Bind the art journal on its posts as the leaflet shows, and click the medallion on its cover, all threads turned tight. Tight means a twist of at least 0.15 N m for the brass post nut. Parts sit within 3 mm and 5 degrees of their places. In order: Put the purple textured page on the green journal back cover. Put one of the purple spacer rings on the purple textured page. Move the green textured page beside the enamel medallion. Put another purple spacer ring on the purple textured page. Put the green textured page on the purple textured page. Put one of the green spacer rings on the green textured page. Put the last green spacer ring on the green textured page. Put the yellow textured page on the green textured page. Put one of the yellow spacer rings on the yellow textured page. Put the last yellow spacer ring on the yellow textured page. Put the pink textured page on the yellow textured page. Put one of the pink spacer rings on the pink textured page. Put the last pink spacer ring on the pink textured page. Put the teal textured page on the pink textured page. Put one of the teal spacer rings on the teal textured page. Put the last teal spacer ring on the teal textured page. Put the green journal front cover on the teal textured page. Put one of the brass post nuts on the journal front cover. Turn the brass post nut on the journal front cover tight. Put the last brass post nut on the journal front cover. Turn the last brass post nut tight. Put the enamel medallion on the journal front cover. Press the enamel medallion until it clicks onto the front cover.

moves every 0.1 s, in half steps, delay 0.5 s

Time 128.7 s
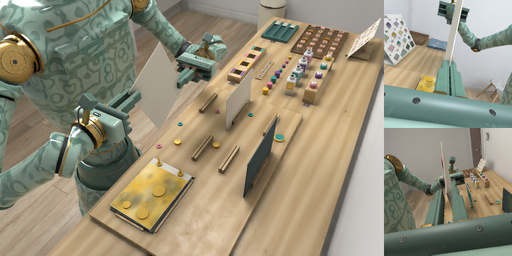C543 R469608395552500586586500448001e379646354 L490630430448500415415500552000e493666535

R489520492513510506500 L509504518507500497500
R473550481532522515500 L522512540516502490500
R463568476543528521500 L513520531527502482500
R463572476547530522500 L493526503541500474500
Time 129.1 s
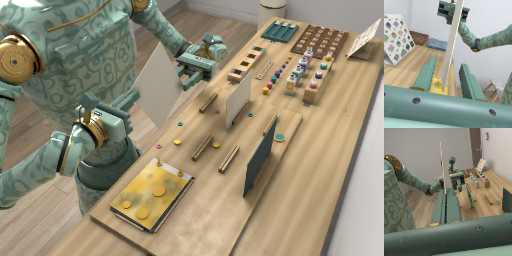C543 R469608396552500586586500448000e379646354 L490630430448500415415500552041e493666535

R464574472547530522500e418550602 L485530481547500471500
R464574472545530524500e429544610 L484534475548502469500
R464574472545530524500 L484536473548500469500
R462576471547530524500 L485536469546500469500e552444421
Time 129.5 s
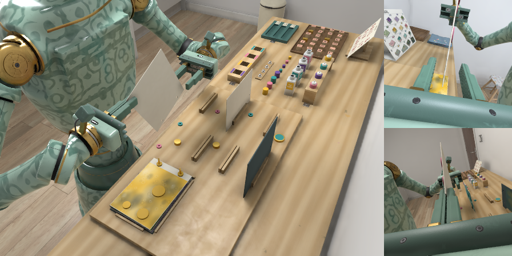C543 R466614393559493581581511442000e370650358 L493631434448507415415500552041e496663539

R462578471547530522500 L484540461547500471500e542444404
R462578471545528522500 L483542455547500471500e534438390
R462578471545528524500e469500590 L484542453548500469500e522432382
R464578472545530524500 L484542451548500469500
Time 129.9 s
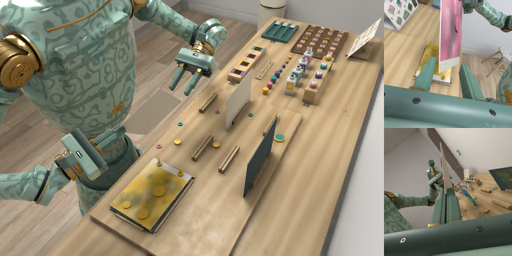C543 R459630387578481560561546435000e350660379 L490638432453544424415500553041e510650536

R468580472545530524500 L482542448546500469500
R474586475545530524500 L482542448546500469500
R483590481545530522500 L483540446547500471500
R492592485543530521500 L482538448547500471500
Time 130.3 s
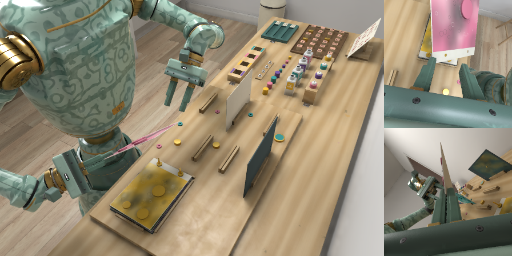C543 R449650379594480529533580449000e336661405 L487649422469581450415499552041e521633509

R497566491530520517500 L482536448545502471500
R498526498 L482534448543502473500
L486524463530500479500
R500498500500500500500 L492508487512500492500
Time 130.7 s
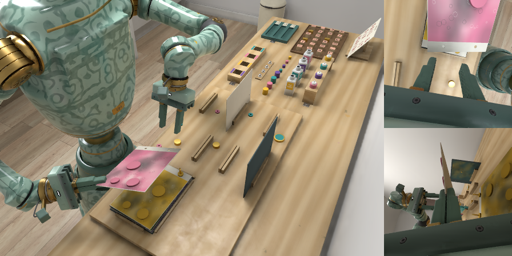C543 R444666373599491505510595472000e332659415 L484657411487597479415500552041e518621488

L498500500
hold
L498502500500500500500
hold
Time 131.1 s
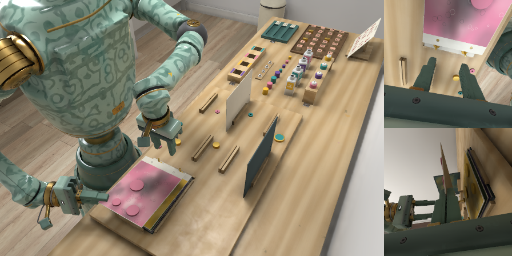C543 R443680371599503489496600493000e332658419 L481666400509598515415499552041e498611460

R501498504 L498500502
R510500514
R516502523
R518502527
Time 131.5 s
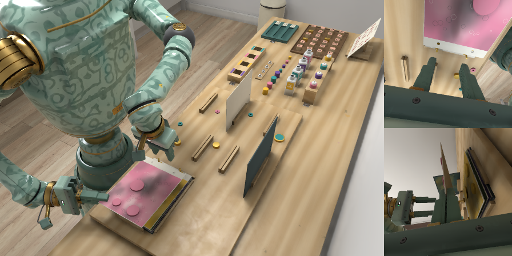C543 R443680371599503489496600493000e332658419 L480667398512597521415500552041e492610456

R516504527
R510504516
R503506505
R500508500
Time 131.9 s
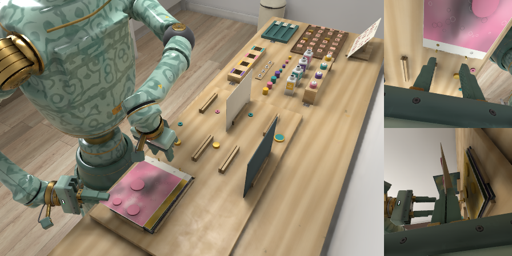C543 R444680373599503489496600493000e333659420 L480667398513597521415500552041e492610456

R500510500
R500510502
R500508502e500500500
hold
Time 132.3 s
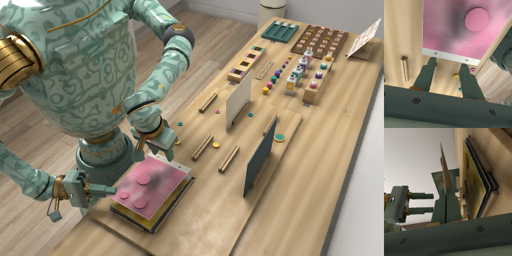C543 R447681377599503489496600493000e334660422 L480667398513597521415500552041e492610456

hold
R500500500502500500500 L499502506500500500497
R500502500504500503500 L492520537502500498500
R498506500508500503500 L484542572505500497500e546526538
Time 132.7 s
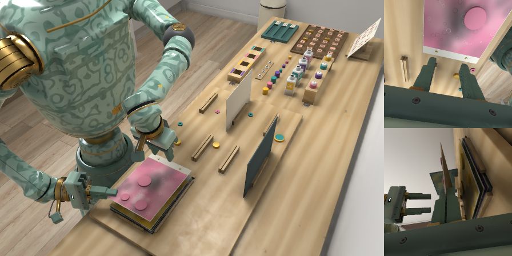C543 R447683377599503489496600493000e335661423 L480667398513597521415500552041e492610456

R498508500510502504500 L481550588507500497500
R500508498507502505500 L481552590507500497500
R500508498507500505500 L481552590507500497500
R500508498509500506500 L481552590509500497495
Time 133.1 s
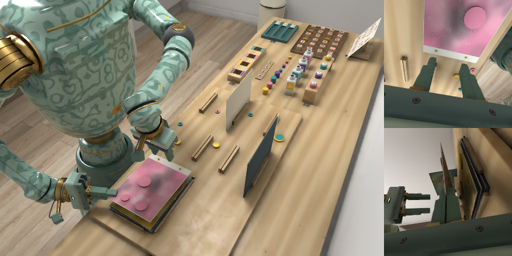C543 R447684377599503489496600494000e335661422 L480667398513597521415500552041e493610456

R500508500509500506500 L481550590509500497500
R498506500507500505510 L482548584507498497500e519530532
R498504500504500503509 L487530553504498499500
hold
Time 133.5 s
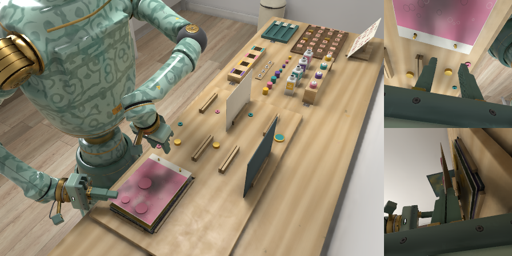C543 R447685377599507489492600499000e333659419 L476678416515596524415501553038e502616465

hold
R500498500500500500507
hold
hold
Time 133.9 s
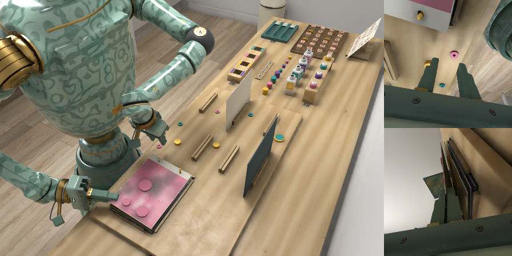C543 R447687376599512490488599506010e331658414 L472689435518594528415501552033e508621472

R500500500
R498500498
R487500492
R476500484
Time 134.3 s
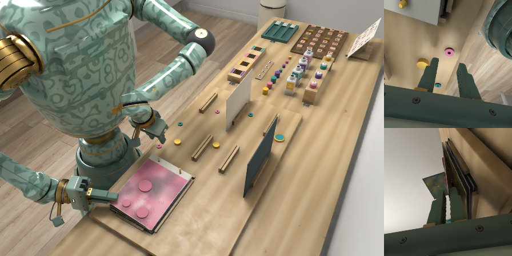C543 R447687376599512490488599506008e331658414 L471690437518594529415500552033e508622473

R473498479
R469498479500500500507
R460492483
R451484490500502500517
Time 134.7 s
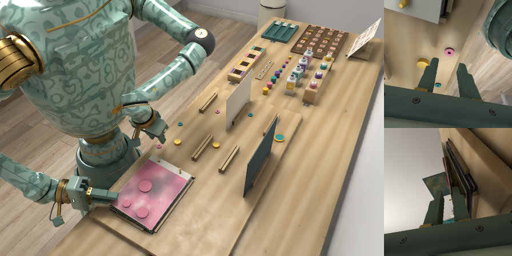C543 R447687376599512490488599506016e331657414 L471690437518594529415500552033e508622473

R437472502e476470547
R432466509e483472566
R458478509e492484547
R487492504e499496516
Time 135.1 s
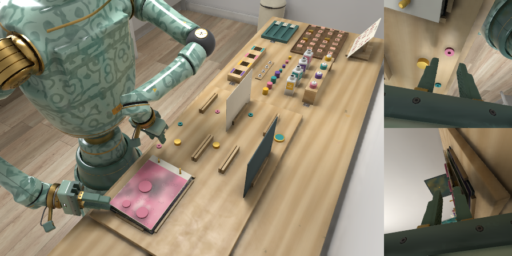C543 R441687372599513490488599506023e329656415 L471690437518594529415500552033e508622473

Re502502502
hold
L500504502
L500526502
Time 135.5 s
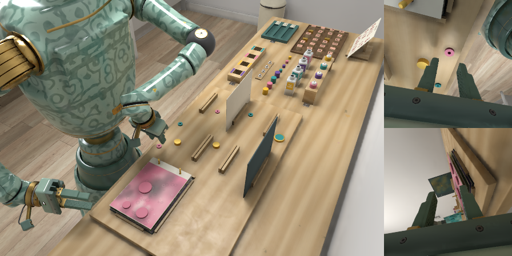C543 R428682371599513489488599506040e324649424 L471690437518594529415500552033e508622473

L502546500
L500538500
L500518502
hold
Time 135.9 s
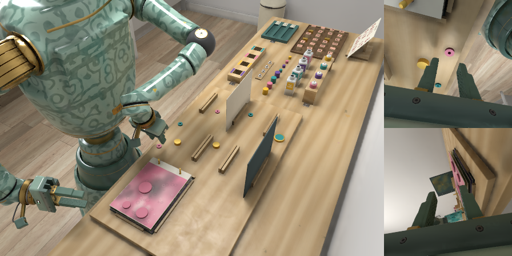C543 R426681372599513489488599506040e324649426 L471690437518594529415500552033e508622473

hold
hold
L500502500500500500481
hold
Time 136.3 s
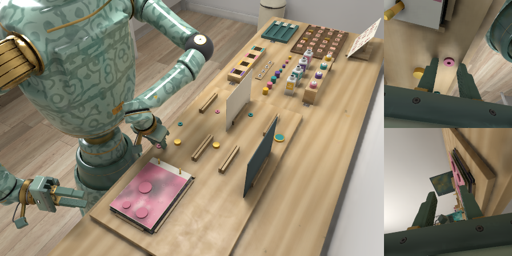C543 R426681372599513489488599506040e324649426 L471698437518594529415500552033e507628474

hold
hold
hold
hold
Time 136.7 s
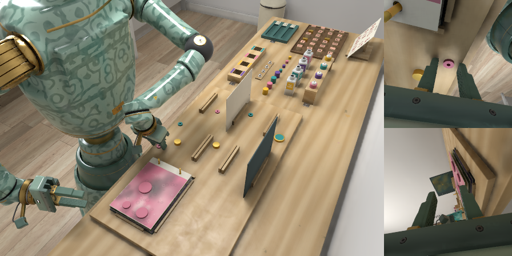C543 R426681372599513489488599506040e324649426 L471698437518594529415500552028e507628474

L499464480
L499428455
L498426429e475452455
L498444413e458472450
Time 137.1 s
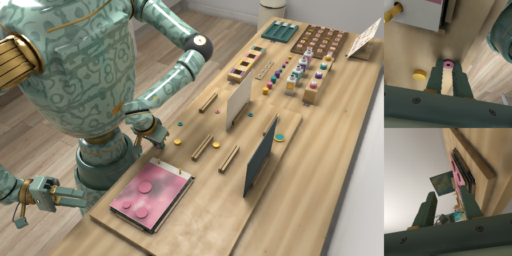C543 R426681372599513489488599506040e324649426 L471698437518594529415500552017e507628474

L500474405
L499498409
L499506443
L499502482
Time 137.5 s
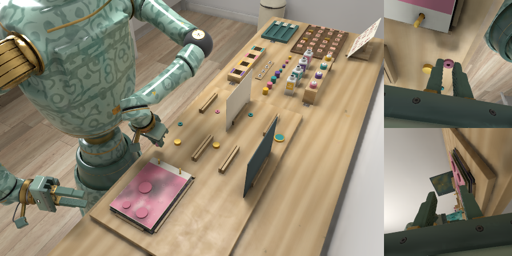C543 R426681372599513489488599506040e324649426 L471688430518594529415500552017e506622470

hold
hold
hold
hold
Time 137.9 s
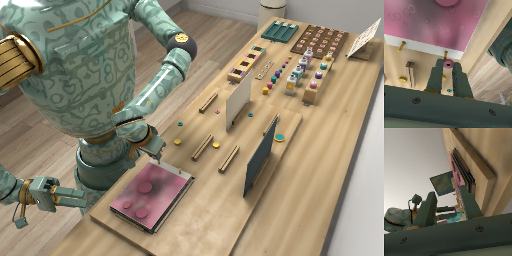C543 R426681372599513489488599506040e324649426 L471683410518594530415500552017e492619458

L502500500
hold
hold
hold
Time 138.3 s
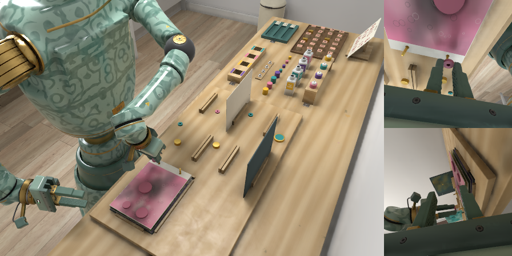C543 R426681372599513489488599506040e324649426 L471683409518594529415500552017e492619458

L508504513
L516506525
L513508518
L505508507
L498508500502500500500
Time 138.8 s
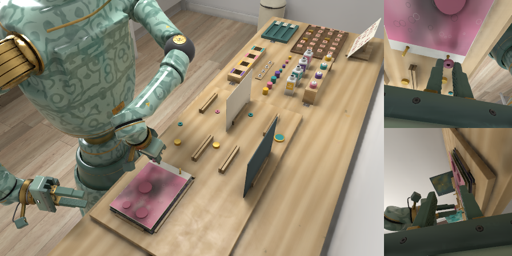C543 R426681372599513489488599506040e324649426 L471684409518594529415500552017e492619458

L498508500
L500508502
L500508502
L500506500
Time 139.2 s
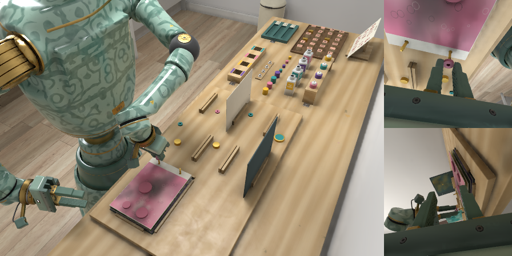C543 R426681372599513489488599506040e324649426 L474685413518594529415500552017e496620460

hold
hold
hold
L500512502
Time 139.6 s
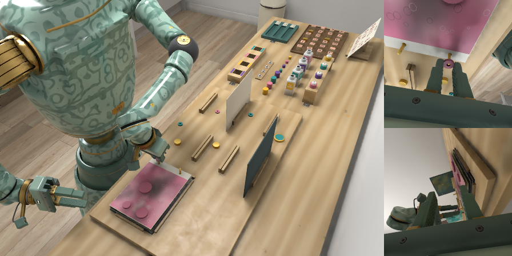C543 R426681372599513489488599506040e324649426 L474687413518594530415500552017e495621460

L500524502
L500520500
L498510500
hold
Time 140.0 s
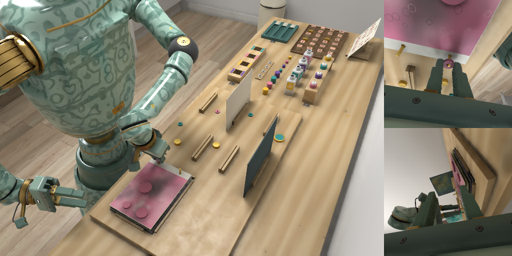C543 R426681372599513489488599506040e324649426 L474688413518594530415500552017e495622460

L500502500500500500512
hold
hold
hold
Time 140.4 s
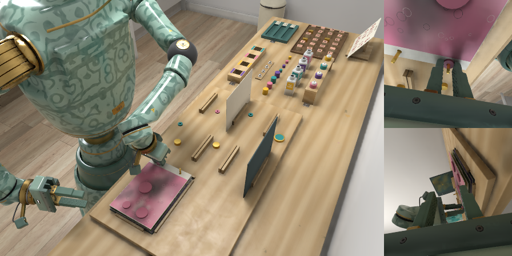C543 R426681372599513489488599506040e324649426 L474691413518594530415500552016e494624461

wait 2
L516476523
L537456549
L552466567
L558488577e570494568
L560502579
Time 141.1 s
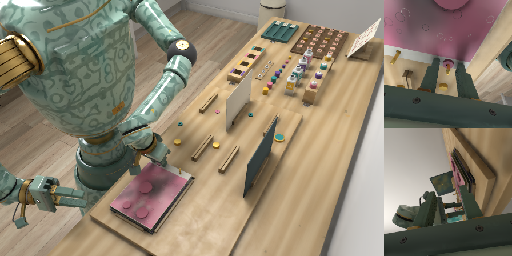C543 R426681372599513489488599506040e324649426 L474692413518594530415500552028e494625460

L560506581500500500503
L561506583
L561506583
L562504581e536506589
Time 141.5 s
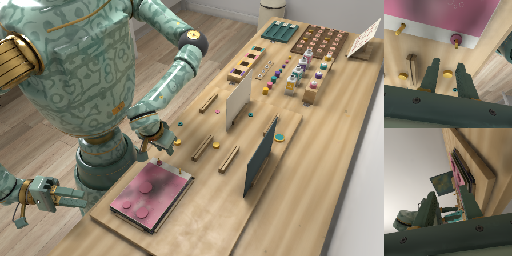C543 R426681372599513489488599506040e324649426 L482686424518594529415500552028e508620472

L560506579
L560508579
L560506581
L558506581
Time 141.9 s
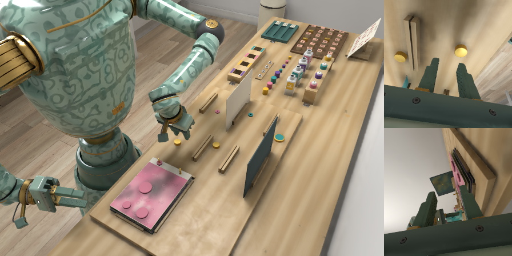C543 R426681372599513489488599506040e324649426 L493687439518594528415500553031e517620486

L558506579e503506594
L560506579e497506593
L557506574e494500584
L533502544e494500548
